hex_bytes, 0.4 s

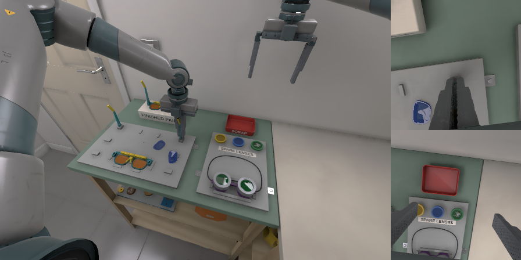R 261 255 534, 0 100 0, 96 0 -30, 128. L -58 482 485, 0 100 0, 96 0 -27, 5. Base. Camera 521, 0 69 72, 100 0 0

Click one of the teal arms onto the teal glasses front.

8008008008008008000006C4771700800800800FFC800800800
